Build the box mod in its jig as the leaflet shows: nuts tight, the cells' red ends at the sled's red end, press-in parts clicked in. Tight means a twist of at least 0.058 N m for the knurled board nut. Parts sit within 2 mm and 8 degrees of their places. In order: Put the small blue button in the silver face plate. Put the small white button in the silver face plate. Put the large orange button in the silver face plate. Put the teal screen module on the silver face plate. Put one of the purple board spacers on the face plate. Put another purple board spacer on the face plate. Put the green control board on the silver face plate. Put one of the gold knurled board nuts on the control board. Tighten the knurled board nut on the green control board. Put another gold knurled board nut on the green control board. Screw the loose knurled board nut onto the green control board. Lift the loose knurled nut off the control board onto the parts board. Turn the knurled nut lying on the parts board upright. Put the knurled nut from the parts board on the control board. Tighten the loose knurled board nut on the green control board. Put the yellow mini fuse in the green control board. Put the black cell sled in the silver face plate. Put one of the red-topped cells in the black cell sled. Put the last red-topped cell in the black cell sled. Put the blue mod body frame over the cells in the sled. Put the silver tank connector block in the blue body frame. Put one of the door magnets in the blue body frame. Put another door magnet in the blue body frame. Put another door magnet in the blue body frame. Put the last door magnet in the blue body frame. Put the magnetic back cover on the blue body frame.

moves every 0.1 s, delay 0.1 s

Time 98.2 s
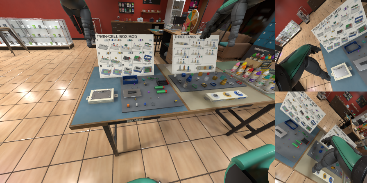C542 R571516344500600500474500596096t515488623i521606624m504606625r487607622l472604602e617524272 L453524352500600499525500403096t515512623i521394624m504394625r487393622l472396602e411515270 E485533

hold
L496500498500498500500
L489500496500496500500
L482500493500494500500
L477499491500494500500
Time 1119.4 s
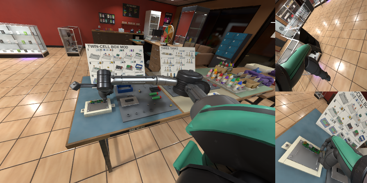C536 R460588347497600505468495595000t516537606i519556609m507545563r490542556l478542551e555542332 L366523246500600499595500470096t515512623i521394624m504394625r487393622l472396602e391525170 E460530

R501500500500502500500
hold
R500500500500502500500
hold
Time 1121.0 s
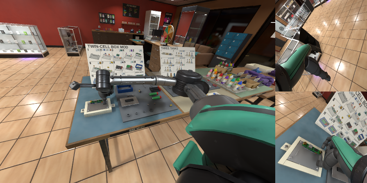C536 R460588347498600505471495595015t516526606i517568608m507543570r490540561l478540554e554542332 L366523246500600499595500470096t515512623i521394624m504394625r487393622l472396602e391525170 E460530

Rr500500502l501499504
Rr500500502l501499504
Rr500500502
Rm500500501r500500502
Rr500500502
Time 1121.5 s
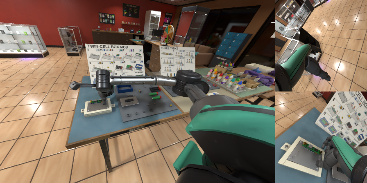C536 R460588347498600505471495595015t517526606i517568608m506543574r490540566l479539559e554542332 L366523246500600499595500470096t515512623i521394624m504394625r487393622l472396602e391525170 E460530

hold
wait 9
R500500500500493500500
R500500500500486499500
R501500500500483499500
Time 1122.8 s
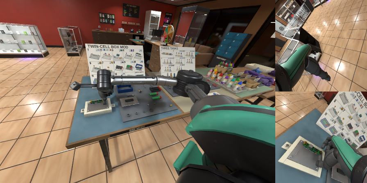C536 R460588347498600505462495592015t517526606i517568608m506543574r490540566l479539559e557542332 L366524246500600499595500470096t515512623i521394624m504394625r487393622l472396602e391525170 E460530

R501499500500483499500
R500499500500483500500
R499500500500483500500
R500500500500483499500
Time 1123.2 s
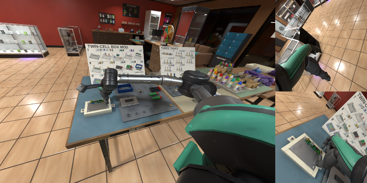C536 R460588347498600504443495582015t517526606i517568608m506543574r490540566l479539559e561542331 L366523246500600499595500470096t515512623i521394624m504394625r487393622l472396602e391525170 E460530

R500499501501483499500
R500499501501483500500
R500500500500483500500
R500500500500483500500e507494498
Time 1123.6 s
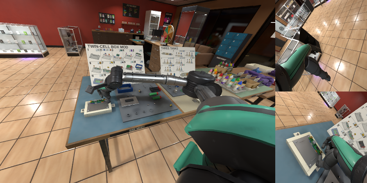C536 R460588347498600505424495565015t517526606i517568608m506543574r490540566l479539559e565542330 L366523246500600499595500470096t515512623i521394624m504394625r487393622l472396602e391525170 E460530

R500500500500484499500
R500499501500490500500
hold
hold
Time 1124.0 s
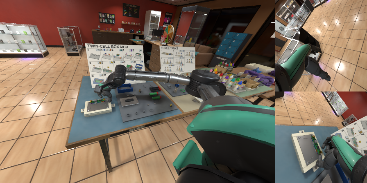C536 R460588347497600505414495550015t517526606i517568608m506543574r490540566l479539559e568540330 L366523246500600499595500470096t515512623i521394624m504394625r487393622l472396602e391525170 E460530

hold
Rt500505500i500495500
hold
Ri501495500
Ri501495500
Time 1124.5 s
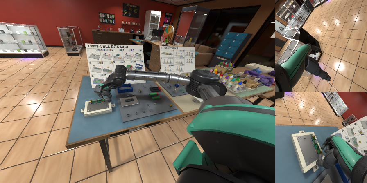C536 R460588347497600505414495551009t517530606i518564608m507543574r490540566l479539559e568540330 L366523246500600499595500470096t515512623i521394624m504394625r487393622l472396602e391525170 E460530

Ri501495500
Rt500502500i500495500
Rt500503500i500495500
Rt500504500i500495500
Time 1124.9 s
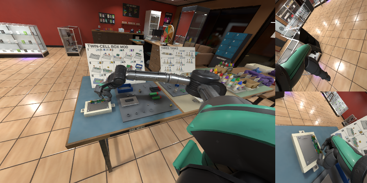C536 R460588347497600505414495551004t517532606i518558608m507543574r490540566l479539559e568540330 L366523246500600499595500470096t515512623i521394624m504394625r487393622l472396602e391525170 E460530

Rt501504500i501495500
Ri500499500
Rt500499500i500499499
Rt501507496i502491495m500500498r500501499l500500499
Rt502515490i504484489m500500497r500500497l500500497
Rt503521486i504479484m500500497l501500497
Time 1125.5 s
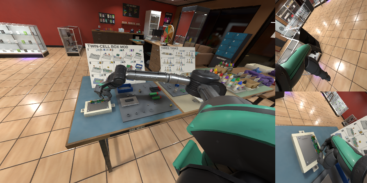C536 R460588347497600505414495551000t518535606i520555608m507543573r490540565l479539559e568540330 L366523246500600499595500470096t515512623i521394624m504394625r487393622l472396602e391525170 E460530

Rm500500497r500500497
Rt503522486i505478484m500500497r500500497l501501498
Rm500500497l500500498
Rm500500497r500500497l500500498
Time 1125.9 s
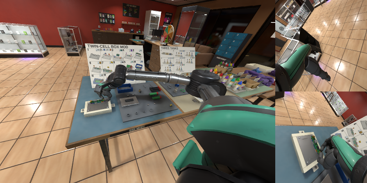C536 R460588347497600505414495551000t517536606i519555609m507543569r490540561l479540555e568540330 L366523246500600499595500470096t515512623i521394624m504394625r487393622l472396602e391525170 E460530

Rm500500497r500500497l500500498
hold
Rm500500497r500501498l500501498
hold
R500500500
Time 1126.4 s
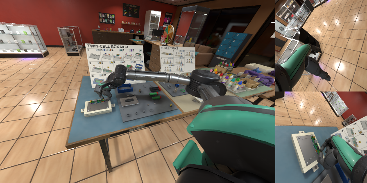C536 R460587347497600505414495551000t517536607i519555609m507544564r491541558l479540552e568540330 L366523246500600499595500470096t515512623i521394624m504394625r487393622l472396602e391525170 E460530

Rm500501498r499501499l500501499
hold
hold
Rm500501500r500501499l500501499
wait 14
R500500500500501499500
R500500500500503500500
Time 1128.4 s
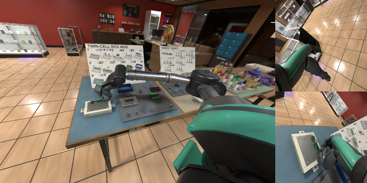C536 R460587347497600505414495551000t517536607i519555609m507545563r490542556l478542551e568540330 L366523246500600499595500470096t515512623i521394624m504394625r487393622l472396602e391525170 E460530

R501500500500504500500
R501500500500504500500
R500500500500504500500
R501500500500504500500
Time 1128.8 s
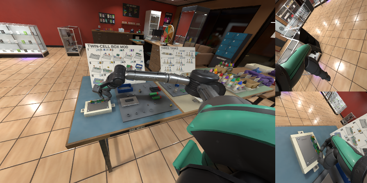C536 R460587347498600505417495555000t517536607i519555609m507545563r490542556l478542551e567540330 L366523246500600499595500470096t515512623i521394624m504394625r487393622l472396602e391525170 E460530

R501500500500504500500
R501500500500504500500
R501500500500504500500
R501500500500504500500t504520486i505480484r500501499
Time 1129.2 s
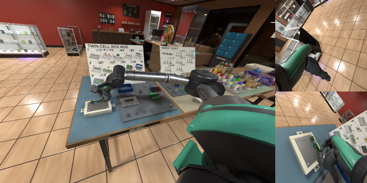C536 R460587347498600505419495559000t517536607i519555609m507545563r490542556l478542551e567540330 L366523246500600499595500470096t515512623i521394624m504394625r487393622l472396602e391525170 E460530

Rt504522485i505478483
hold
R500500500500501500500
R500500500500502500500
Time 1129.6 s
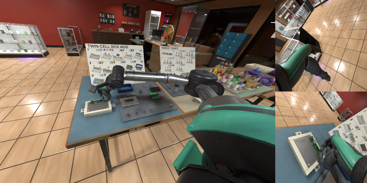C536 R460587347498600505422495562000t517536607i519555609m507545563r490543555l478542551e566540330 L366523246500600499595500470096t515512623i521394624m504394625r487393622l472396602e391525170 E460530

hold
R501500500500501500500
R501500500500501500500
R500500500500500500500
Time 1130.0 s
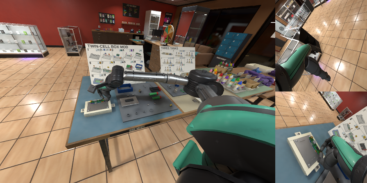C536 R460587347498600505423495563000t517536607i519555609m507545563r490543555l478542551e566540330 L366523246500600499595500470096t515512623i521394624m504394625r487393622l472396602e391525170 E460530

hold
hold
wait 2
Rt502512493i502488492
Rt501500500i500499500
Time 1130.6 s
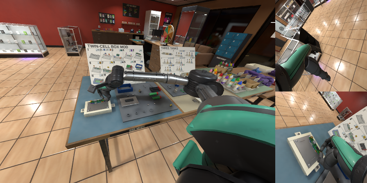C536 R460587347498600505423495563000t517536607i519554609m507545563r490543555l478542551e566540330 L366523246500600499595500470096t515512623i521394624m504394625r487393622l472396602e391525170 E460530

Rt500499500i500501500
Rt500498500i499502500
Rt500497500i500503500
Rt500497500i499503500
Rt500492500i499509499m500499504r500499504l500498503
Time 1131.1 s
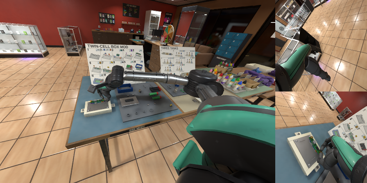C536 R460588347498600505423495563003t517533607i519557609m507545563r490543555l478542551e566540330 L366523246500600499595500470096t515512623i521394624m504394625r487393622l472396602e391525170 E460530

Rt500490501i498511499m500499506l500499503
Rt500494501i499509499m500500506r500498507l501498506
Rt500499499m500500506r500499504l500499504
Rt500501499m500499505l500500503
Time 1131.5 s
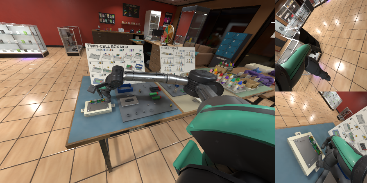C536 R460588347498600505423495563017t517524607i517567608m507544568r490541560l478541554e566540330 L366523246500600499595500470096t515512623i521394624m504394625r487393622l472396602e391525170 E460530

Rr500500502l500500502
Rm499500502
Rr500500502
Rm500500501r500500502l501500501
hold
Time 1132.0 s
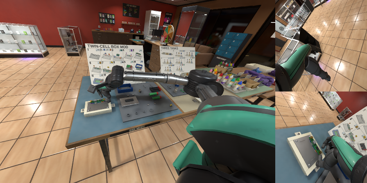C536 R460588347498600505423495563016t517525606i517569608m506544574r490541565l479540559e566540330 L366523246500600499595500470096t515512623i521394624m504394625r487393622l472396602e391525170 E460530

hold
Rl500499501
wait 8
R500499500500499500500
R500499500500497500500
R500499500500497500500
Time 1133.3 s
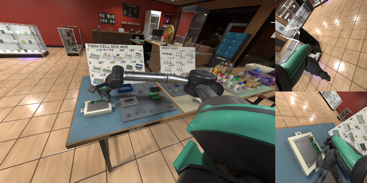C536 R460587347498600505422495562016t517525606i517569608m506544574r490541566l479539560e566540330 L366523246500600499595500470096t515512623i521394624m504394625r487393622l472396602e391525170 E460530

R500500500500497500500
R500500500500497500500
R501500500500497500500
R501500500500497500500
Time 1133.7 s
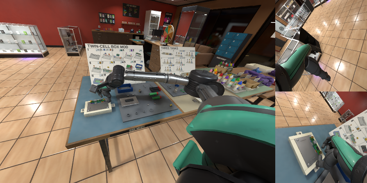C536 R460587347497600505419495558016t517525606i517569608m506544574r490541566l479539560e567540330 L366523246500600499595500470096t515512623i521394624m504394625r487393622l472396602e391525170 E460530

R500500500500497500500
R500500500500497500500
R500499500500497500500
R500499500500497500500
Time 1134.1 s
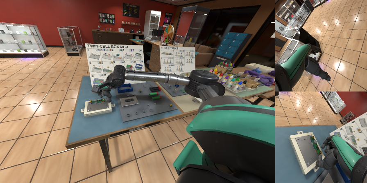C536 R460587347497600505416495555016t517525606i517569608m506544574r490541566l479539560e567540330 L366523246500600499595500470096t515512623i521394624m504394625r487393622l472396602e391525170 E460530

R500499500500497500500
hold
hold
R501501499500507500500t500503500i500497500
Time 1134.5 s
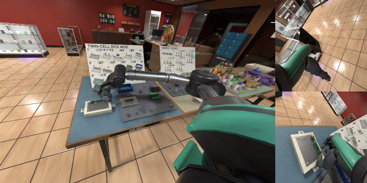C536 R460587347497600505415495553016t517525606i517569608m506544574r490541566l479539560e568540330 L366523246500600499595500470096t515512623i521394624m504394625r487393622l472396602e391525170 E460530

R502502499500513500500t501505500i501495500
R501501498500516500500i501495500
R501500499500515500500i500496500
R500500499501510500500
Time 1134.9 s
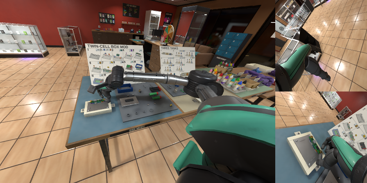C536 R460588347498600505426495567009t518530606i518564608m506544574r490541566l479539560e566541330 L366523246500600499595500470096t515512623i521394624m504394625r487393622l472396602e391525170 E460530

R500500500t500501500
Rt499499500i500498499
Rt500501499i501496498m500500497r500500498l500501498
Rt500499500i500499500m499500500r500500501l501500500
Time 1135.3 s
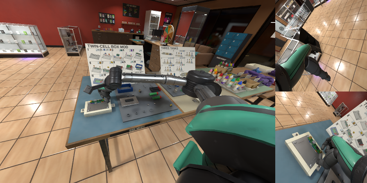C536 R460588347498600506430495571007t517531606i518562608m506543574r490541566l479539560e565541330 L366523246500600499595500470096t515512623i521394624m504394625r487393622l472396602e391525170 E460530

Rt500502500i500501500m500500501
Rl500500501
Rt500501500i500501500
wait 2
Rt500505500i500495500
hold
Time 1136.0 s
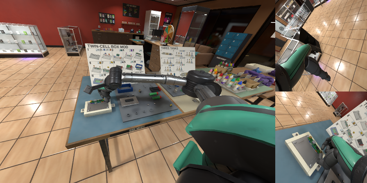C536 R460588347498600506430495571006t518532606i518562608m507543574r490541566l478539560e565541330 L366523246500600499595500470096t515512623i521394624m504394625r487393622l472396602e391525170 E460530

Ri500495500
Ri501495500
R500500500499500499500t501501498i501496498m500500499r500500499
Rt501509494i502489493m500500497r500500497l501500498
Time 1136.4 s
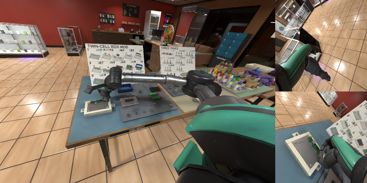C536 R460588347499600505430495571000t517536606i519556608m507543574r490541566l478539560e564541331 L366523246500600499595500470096t515512623i521394624m504394625r487393622l472396602e391525170 E460530

R500501499500500500500t503518488i504483487
Rt503520487i505482486m500500497r500500497l501500497
R501500499500504500500t503521487i505480486m500500497r500500497
R501500499500512500500m500500497l500500497
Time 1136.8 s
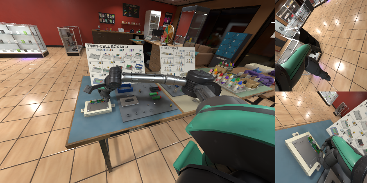C536 R460588347499600505431495572000t518537606i519556608m507544570r490541563l479539557e564541331 L366523246500600499595500470096t515512623i521394624m504394625r487393622l472396602e391525170 E460530

R501500499500518500500t503521486m500500497r500500497
R501501499500520500500i505479485m500500497r500500497l500500498e484499504
R501501499500520500500m500500497l500501498
R501501499500521500500m500500497r500501497l500501498
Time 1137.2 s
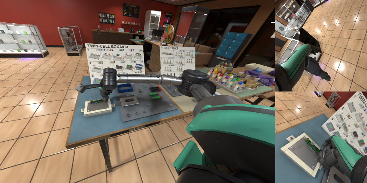C536 R461588347500600505449495586000t518537606i518556608m507544567r490540560l479539554e560541332 L366523246500600499595500470096t515512623i521394624m504394625r487393622l472396602e391525170 E460530

R501501499500521499500
R501501499500521499500i505479484m500501498l500501498
R501501499500520500500m500501498r499501499
R501500499500520500500
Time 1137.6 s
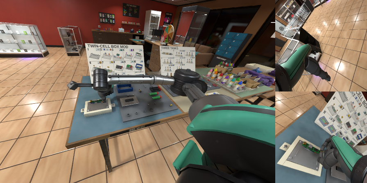C536 R461588347501600505476496597000t517537606i519556608m507544564r491541557l478541552e552542333 L366523246500600499595500470096t515512623i521394624m504394625r487393622l472396602e391525170 E460530

R501500499500521500500
R501500499500521499500r500501499l500501499e478501500
R502500499500516499500
R502500499500509500500
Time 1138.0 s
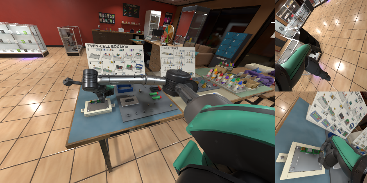C536 R461588346503600504506496600000t515537606i519556608m507545563r490543556l478542551e543543333 L366523246500600499595500470096t515512623i521394624m504394625r487393622l472396602e391525169 E460530

hold
hold
hold
hold
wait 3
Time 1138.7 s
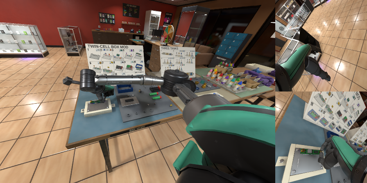C536 R461588346503600504509496599000t515537606i519556608m507545563r490543556l478542550e542543333 L366524246500600499595500470096t515512623i521394624m504394625r487393622l472396602e391525170 E460530

hold
R501499500
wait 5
Rt507521486
hold
Rt505516490i503484489
Rt502506497i501494497
Rt500499500i500501500
hold
R500500500t500498500i500503500
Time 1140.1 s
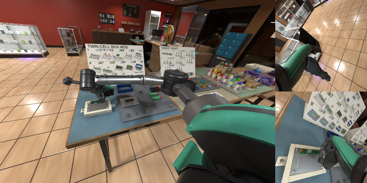C536 R461588346503600504509496599000t516537606i519556608m507545563r490543556l478542550e542543333 L366524246500600499595500470096t515512623i521394624m504394625r487393622l472396602e391525170 E460530

Rt499497500i499503500
Rt499495500i499504500
Rt500497500i499504500m500500502r500499502l500499501
Rt502498500i500502500m500499506r500497503l501497503
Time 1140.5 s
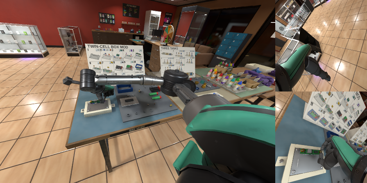C536 R461588346503600504509496599004t515533606i518560608m507545563r490543556l478542550e542543333 L366524246500600499595500470096t515512623i521394624m504394625r487393622l472396602e391525170 E460530

Rt502500500r500498506l500499504
Rm500500506r500499504l501498504
Rt501500500m499500506r500500503l501499505
Rr500500502
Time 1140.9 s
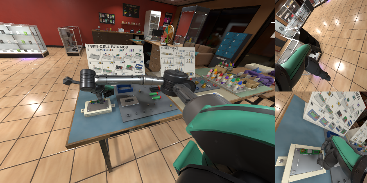C536 R461588346503600504509496599006t517532606i518562608m507544569r490540561l478540554e542543333 L366523246500600499595500470096t515512623i521394624m504394625r487393622l472396602e391525170 E460530

Rr500500502l500500503
Rm500500501r500500502
Rr500500502l500500502
Rr500500502
Rr500500502
hold
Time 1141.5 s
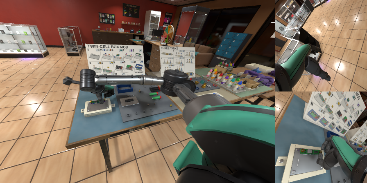C536 R461588346503600504509496599006t517532606i518562608m506543574r490540566l479539560e542543333 L366524246500600499595500470096t515512623i521394624m504394625r487393622l472396602e391525170 E460530

hold
R501497499
R503494499500499500500t500497500i499503499
R513491500500493500500
R525491502500486500500
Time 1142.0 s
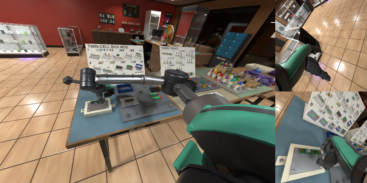C536 R463586346503600504505496600009t517530606i518564607m506543574r490540566l479539560e545543333 L365524246500600499595500470096t515512623i521394624m504394625r487393622l472396602e391525170 E460530

R540492503500477500500
R551493503500471500500
R557495502499467500500
R558498502499466500500
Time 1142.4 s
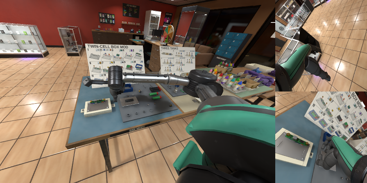C536 R479583348501600505473495596010t517529606i518565607m506543574r490540566l479539560e566540330 L366524246500600499595500470096t515512623i521394624m504394625r487393622l472396602e391525169 E460530

R558499502499466501500
R557500502499467501500
R555500502499468501500
R553500503499469501500e539490444
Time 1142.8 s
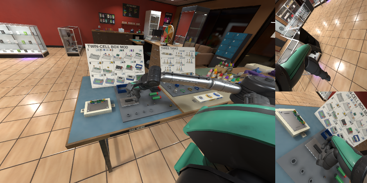C536 R502583349499600505432496573010t517529606i518565607m506543574r490540566l479539560e599534309 L366523246500600499595500470096t515512623i521394624m504394625r487393622l472396602e391525170 E460530

R552501504499470501500e526496454
R551502505499471501500
R552503504499470500500
R554503504498468500500
